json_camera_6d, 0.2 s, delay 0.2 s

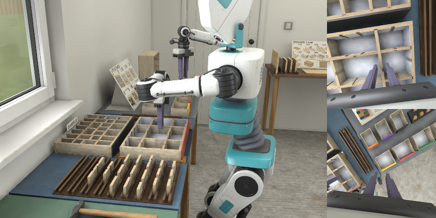R 116 -194 1933, 0 95 31, 73 -21 64, 30. L -15 85 1695, 0 95 32, 15 -31 94, 30. Base. Camera 666, 0 -95 -32
{"right": {"position": [0.116, -0.194, 1.933], "rotation": [-0.678, -0.230, 0.698, 0.735, -0.214, 0.644], "gripper": 0.030}, "left": {"position": [-0.015, 0.085, 1.695], "rotation": [-0.988, -0.050, 0.144, 0.152, -0.314, 0.937], "gripper": 0.030}, "base": [0.000, 0.000, 0.000]}

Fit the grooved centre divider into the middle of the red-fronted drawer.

{"right": {"position": [0.116, -0.194, 1.933], "rotation": [-0.678, -0.230, 0.698, 0.735, -0.214, 0.644], "gripper": 0.030}, "left": {"position": [-0.045, 0.073, 1.637], "rotation": [-1.000, 0.005, -0.030, -0.030, -0.318, 0.948], "gripper": 0.030}, "base": [0.000, 0.000, 0.000]}
